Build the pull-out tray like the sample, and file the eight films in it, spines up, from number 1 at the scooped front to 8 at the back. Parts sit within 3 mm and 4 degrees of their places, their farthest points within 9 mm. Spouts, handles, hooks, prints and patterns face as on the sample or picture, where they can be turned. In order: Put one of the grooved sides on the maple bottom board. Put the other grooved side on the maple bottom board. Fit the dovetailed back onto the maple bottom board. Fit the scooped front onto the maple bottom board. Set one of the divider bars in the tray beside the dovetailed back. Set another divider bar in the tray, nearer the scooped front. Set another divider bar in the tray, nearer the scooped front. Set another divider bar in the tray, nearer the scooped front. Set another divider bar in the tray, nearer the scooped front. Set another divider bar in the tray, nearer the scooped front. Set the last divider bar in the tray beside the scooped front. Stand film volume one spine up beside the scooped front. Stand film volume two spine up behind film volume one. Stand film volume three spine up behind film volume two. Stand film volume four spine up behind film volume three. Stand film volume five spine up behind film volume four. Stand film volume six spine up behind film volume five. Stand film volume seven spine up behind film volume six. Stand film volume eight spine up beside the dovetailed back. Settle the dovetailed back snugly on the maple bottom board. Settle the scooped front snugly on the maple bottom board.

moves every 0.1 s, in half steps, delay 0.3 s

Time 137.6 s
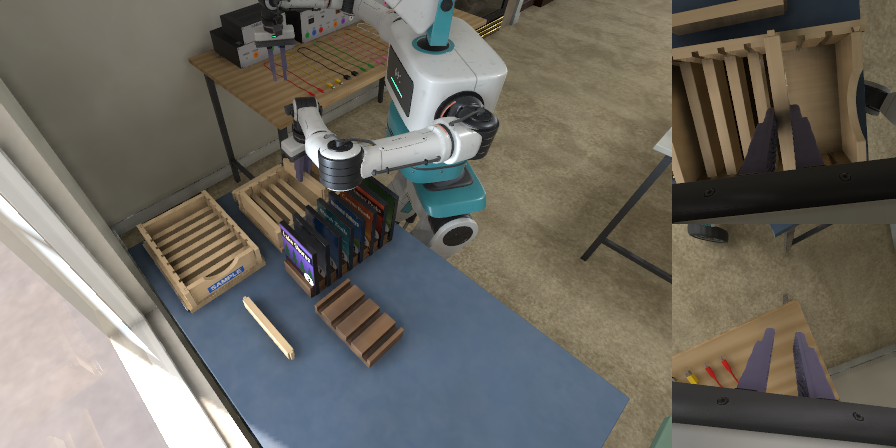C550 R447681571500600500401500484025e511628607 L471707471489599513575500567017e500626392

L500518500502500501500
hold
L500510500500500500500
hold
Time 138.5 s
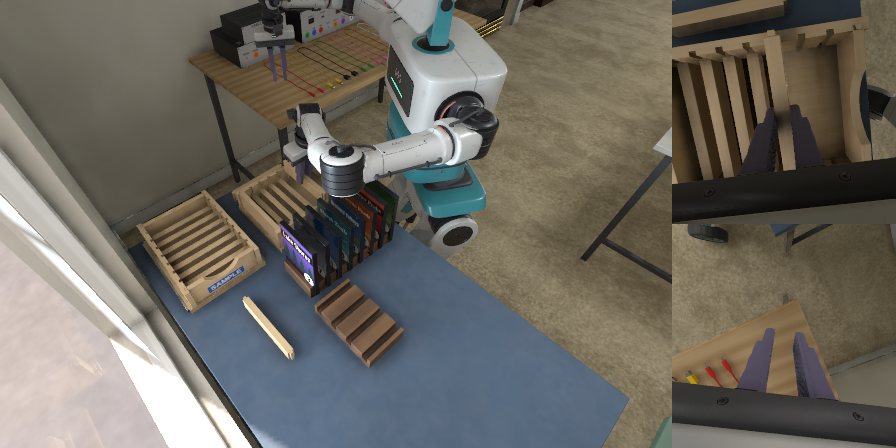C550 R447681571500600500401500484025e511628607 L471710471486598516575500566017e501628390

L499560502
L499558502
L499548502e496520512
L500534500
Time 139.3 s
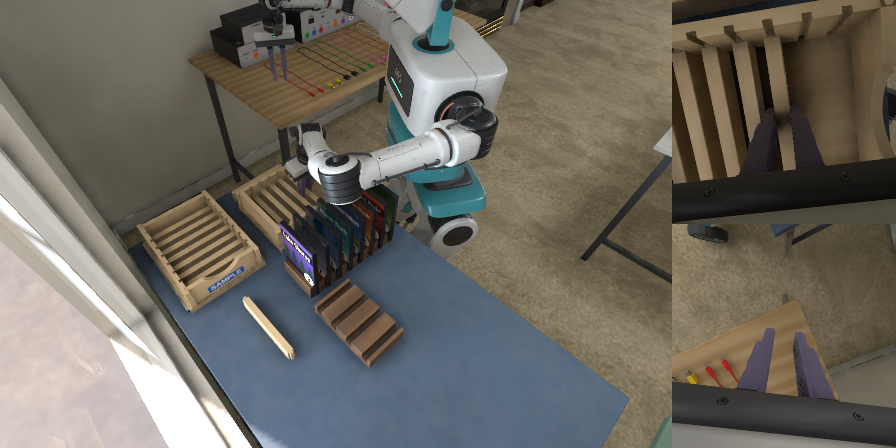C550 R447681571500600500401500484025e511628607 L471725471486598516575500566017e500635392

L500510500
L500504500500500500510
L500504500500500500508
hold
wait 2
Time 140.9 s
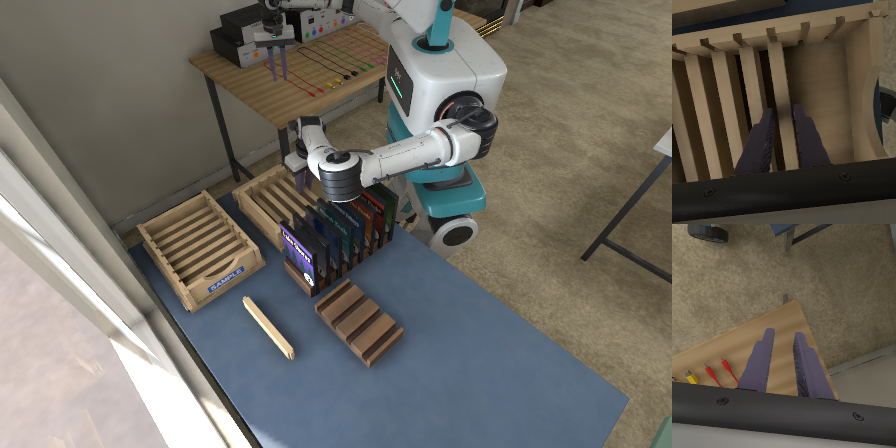C550 R447681571500600500401500484025e511628607 L471715470486598515575500566025e501630390

L489420434499500497500
L488426426498500496500
L487432420e539466454
L486442415497500498500e541472455
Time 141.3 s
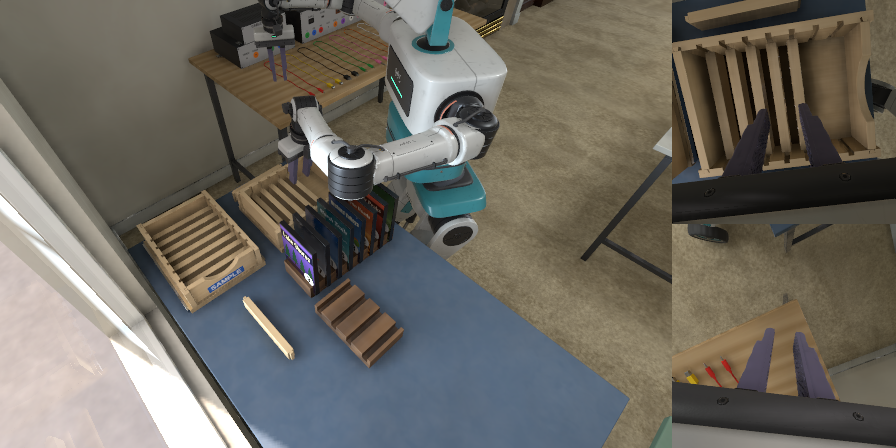C550 R447681571500600499401500484025e511628607 L469696459487598515575500566038e507621380

L486456408495500497500e541480458
L483474401493500495500e540492460
L482490395493498495500
L483498394495498494500
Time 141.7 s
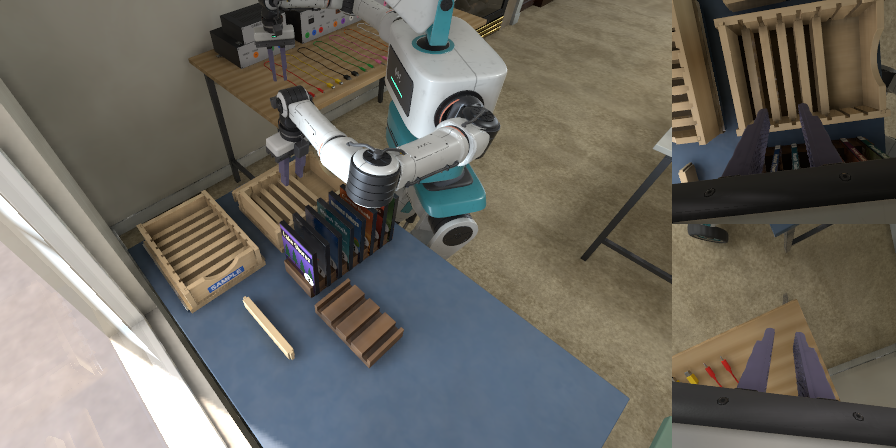C550 R447681571500600499401500484025e511628607 L466682440489599513575500566038e516615369

L485500395493500493500
L485500395492500494500
L483504394492498494500
L483512394492498494500
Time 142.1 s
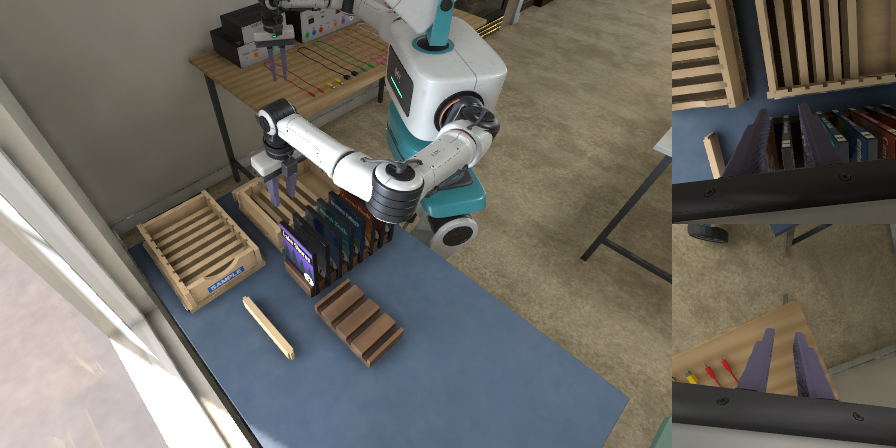C550 R447681571500600500401500484025e511628607 L462681416493599509575499567038e524616362

L484522397493500495500
L485538405495500497500e512514489
L485554412494500498500e507514493
L486564418494500498500
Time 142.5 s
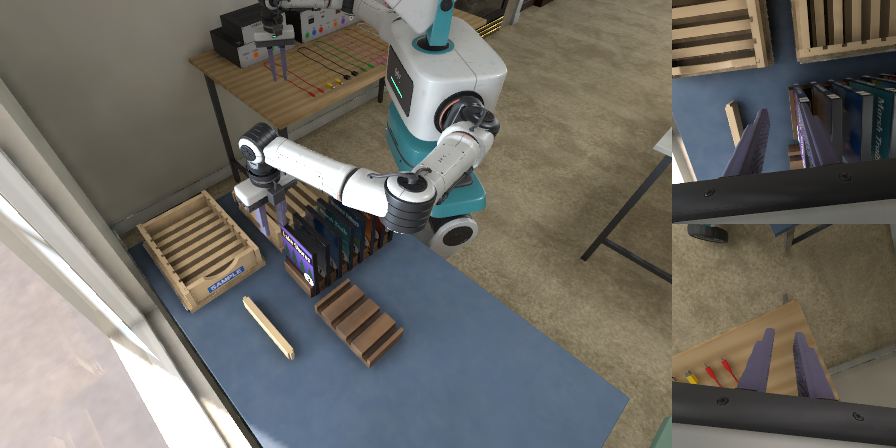C550 R447681571500600500401500484025e511628607 L458683393497600504574499567038e528619358

L487570423
L488574426498500499500
L488574429
L488566436497500501500
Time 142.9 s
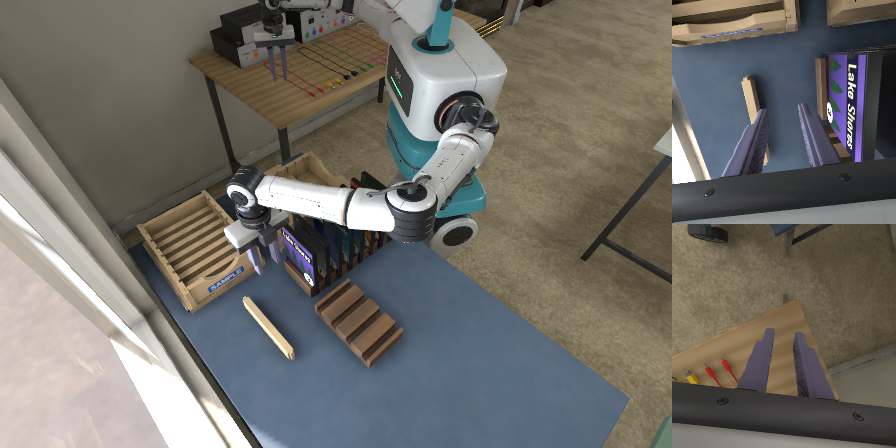C550 R447681571500600500401500484025e511628607 L455697374499600502574499567038e529623357

L490554444
L493538461497500501500
L496522478
L497510491
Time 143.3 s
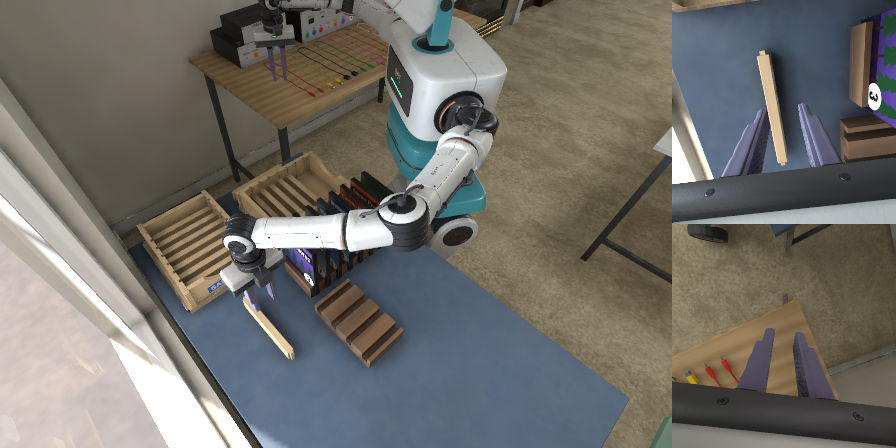C550 R447681571500600500401500484025e511628607 L453712360500600501574499567038e527630358

hold
hold
hold
L500506500
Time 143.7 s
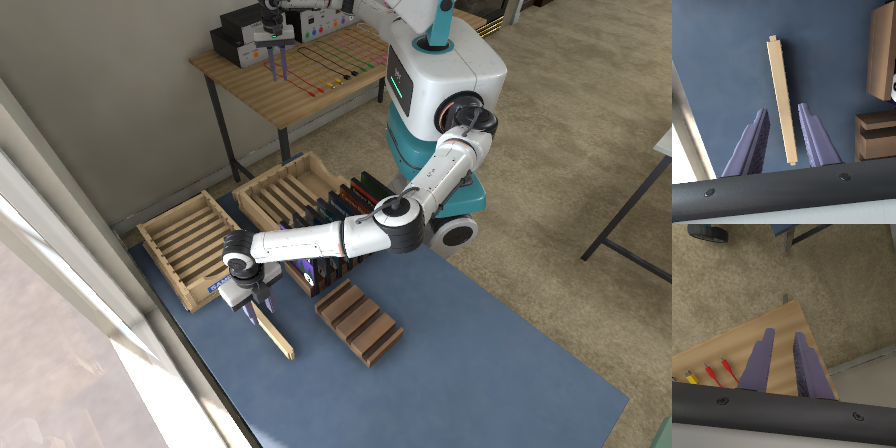C550 R447681571500600500401500484025e511628607 L452715357500600500574500567038e526632359

L500516500500498500500
L500530500
L500542500
L500548500
L501544498
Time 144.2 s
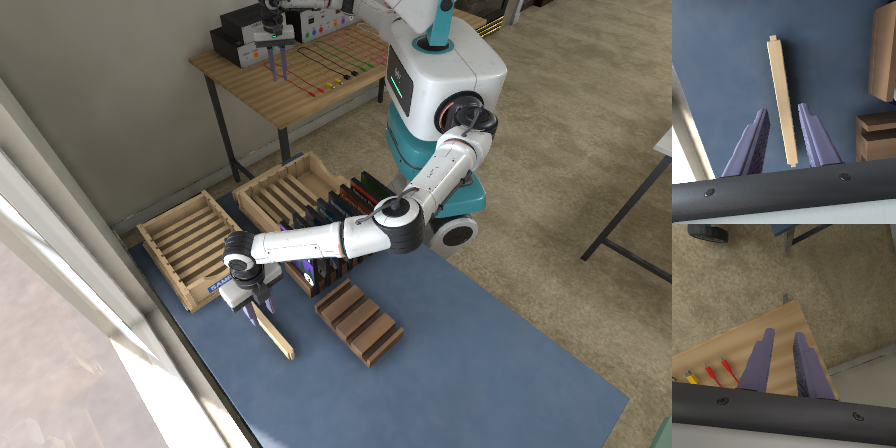C550 R447681571500600500401500484025e511628607 L452717357500600500574500568038e525634359

L500532500
L500520500
L500510500
hold
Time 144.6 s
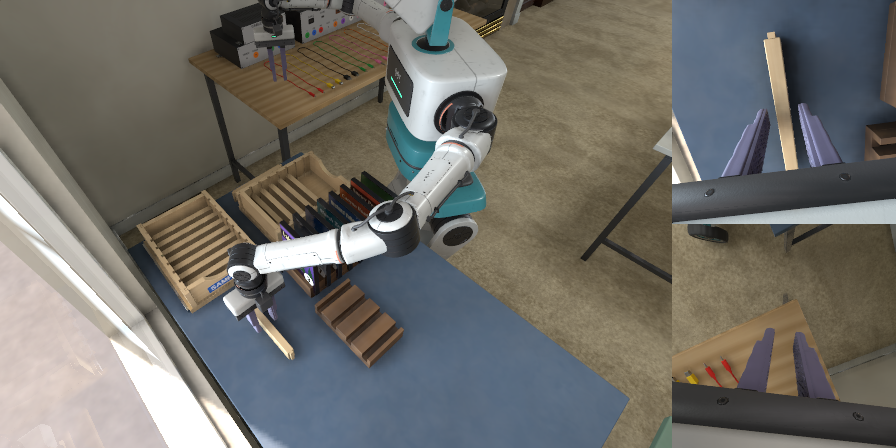C550 R447681571500600500401500484025e511628607 L452727357500600500574500568038e524638361

hold
L500500500500500500462
hold
hold
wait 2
